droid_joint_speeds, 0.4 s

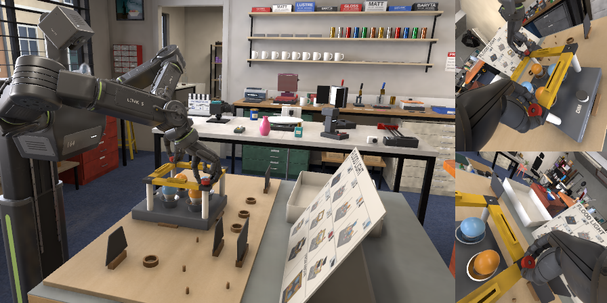R joints 117 36 -124 97 87 -41 40, 592 -119 159, -2 -1 -100, 91 42 -2, 18, tips 11 24 104, 20 53 106, 6 55 105, -8 34 51, -17 33 46. L joints 130 34 -127 133 66 -46 81, 426 53 159, -1 1 -100, -88 48 2, 18, tips 13 -24 104, 20 -55 105, 5 -53 105, -8 -34 52, -17 -33 46. Torso joints 735. Base. Camera 859 -964 476, -23 94 -26, 97 25 3

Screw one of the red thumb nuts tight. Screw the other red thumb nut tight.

[0.00, -0.51, 0.01, -0.18, -0.07, -1.07, 1.87, 0.96, 0.000, 0.000, 0.000, 0.000, 0.000, 0.000, 0.000, 0.000, 0.000, 0.000, 0.000, -0.005, 0.000, 0.003, -0.004, -0.69, 0.36, 0.63, -0.53, 1.82, -0.07, -3.51, 0.97, 0.000, 0.000, 0.000, 0.001, 0.003, 0.000, 0.000, 0.000, 0.000, 0.000, 0.000, -0.004, -0.001, 0.000, -0.004, -0.001, 0.000, 0.000, 0.000]
